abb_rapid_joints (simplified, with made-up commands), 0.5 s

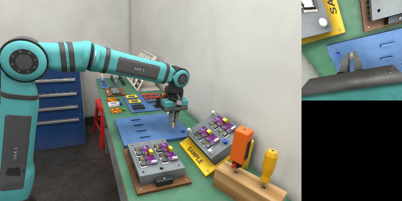R joints 34 8 98 0 74 -81, 618 -368 59, 0 0 -100, -73 68 0, 11. Base. Camera -185 -689 497, 82 45 -36, 49 -87 3
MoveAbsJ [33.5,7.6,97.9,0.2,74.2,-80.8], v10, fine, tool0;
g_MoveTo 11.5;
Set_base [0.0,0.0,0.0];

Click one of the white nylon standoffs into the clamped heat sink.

MoveAbsJ [41.4,-1.2,107.1,0.1,74.1,-88.6], v300, fine, tool0;
g_MoveTo 0.0;
Set_base [0.2,0.1,0.0];
